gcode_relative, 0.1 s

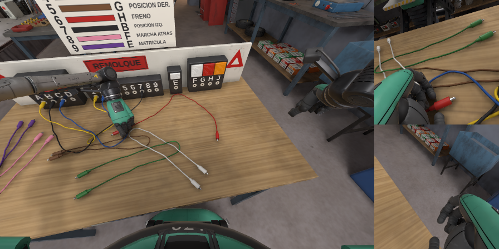R 430 -345 140, 20 16 -97, 64 -77 0, 13, tips 17 27 106, 17 67 107, 6 44 74, -9 40 66, -21 39 59. L 439 275 -3, -14 18 -97, 78 62 0, 14, tips 18 -27 106, 17 -67 108, 6 -43 74, -10 -40 66, -22 -40 59. Base. Head 0 46. Camera 128 0 452, 61 0 -79, 0 -100 0

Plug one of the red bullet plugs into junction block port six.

T1 G91 G1 X0.0 Y0.0 Z0.0 A0.0 B0.0 C0.0 S12.8
T2 G91 G1 X-0.3 Y0.0 Z6.1 A0.0 B0.0 C0.0 S6.7
T2 M100 (middle) 0.0 0.0 -1.0
T2 M100 (little) 0.0 -0.8 -1.8
